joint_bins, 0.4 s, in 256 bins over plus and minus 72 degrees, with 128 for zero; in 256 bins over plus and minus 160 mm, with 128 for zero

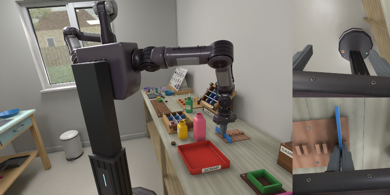R joints 58 93 -100 89 -48 2 55, 284 -570 36, 0 0 -100, -53 85 0, 3. L joints -27 138 40 111 -75 40 144, 443 255 406, 0 0 -100, 0 -100 0, 110. Torso joints 865. Base. Camera -612 -507 552, 86 42 -30, 40 -91 -10

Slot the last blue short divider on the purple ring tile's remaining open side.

132 137 137 139 115 126 125 0 128 128 128 128 128 128 128 255 128 128 128 128
